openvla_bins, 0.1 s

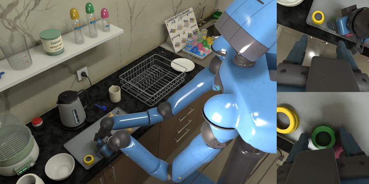R -222 324 1343, -28 71 65, 5 -66 75, 72. L -169 284 1143, -44 40 80, 54 -60 59, 67. Base. Camera 1152, -1 -75 -66

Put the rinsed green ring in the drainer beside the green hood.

128 128 128 128 128 128 120 128 128 128 128 128 128 182 128 128 128
